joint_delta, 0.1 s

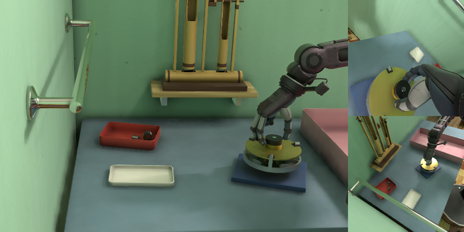R joints 113 77 -124 119 96 -49 -14, 410 -251 897, -8 -11 -99, 62 77 -14, 45, tips 12 10 105, 20 67 105, 6 68 105, -8 34 55, -18 33 49. Torso joints 612. Base. Camera -119 772 1373, 59 -72 -36, -76 -64 4

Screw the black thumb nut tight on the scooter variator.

R493495506488535494433500t500500500i500500500m500500500r500500500l500500500 B500500500
